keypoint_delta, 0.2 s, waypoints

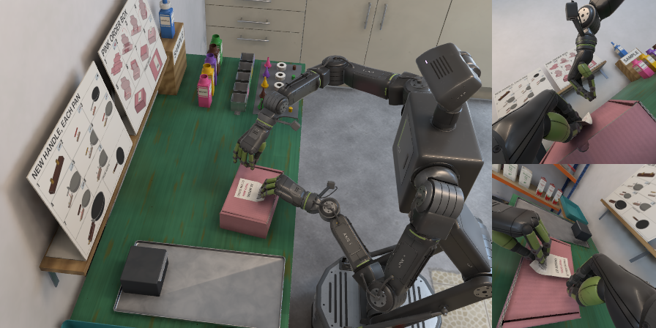R 41 1229 1184, -8 99 -9, -66 -12 -74, 0, tips 14 42 123, 21 51 126, 4 50 125, -12 51 121, -28 85 109. L 90 1252 1100, -72 60 36, 53 80 -28, 0, tips 16 -40 124, 21 -50 126, 4 -49 125, -12 -46 121, -28 -49 109. Base. Camera 2160, 1 72 69, 100 -2 0

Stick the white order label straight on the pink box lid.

R496504484t500502499i500497499m500500500r500501500l500501500 L499500500500500501500500502t503493498i499506498m501503499r499500500l500500500 B500500500
